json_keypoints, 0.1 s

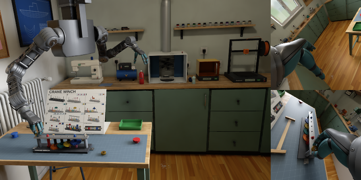R 270 -565 100, 0 0 -100, 100 7 0, 19, tips 15 30 124, 24 64 125, 6 64 125, -10 42 57. L 303 440 354, 0 0 -100, -100 0 0, 96, tips 15 12 123, 21 -106 124, 4 -106 125, -13 -107 122. Base. Camera 1408 -1139 660, -57 77 -28, 81 58 -5
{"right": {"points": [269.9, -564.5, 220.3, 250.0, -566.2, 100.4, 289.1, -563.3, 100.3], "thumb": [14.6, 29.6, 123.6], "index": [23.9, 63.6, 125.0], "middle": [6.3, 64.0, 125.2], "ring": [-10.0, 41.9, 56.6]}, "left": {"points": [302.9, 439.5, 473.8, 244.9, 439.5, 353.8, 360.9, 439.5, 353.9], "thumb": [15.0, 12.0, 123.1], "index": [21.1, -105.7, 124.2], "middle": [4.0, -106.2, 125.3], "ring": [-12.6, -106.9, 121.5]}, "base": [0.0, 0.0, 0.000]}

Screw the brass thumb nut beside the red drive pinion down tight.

{"right": {"points": [270.2, -563.8, 220.3, 257.9, -561.1, 100.4, 281.1, -568.6, 100.3], "thumb": [16.6, 44.6, 119.6], "index": [22.9, 55.6, 123.0], "middle": [6.3, 55.0, 122.2], "ring": [-10.0, 42.9, 55.6]}, "left": {"points": [302.9, 438.9, 473.8, 244.9, 438.8, 353.8, 360.9, 438.8, 353.8]}, "base": [-0.1, 0.0, 0.000]}
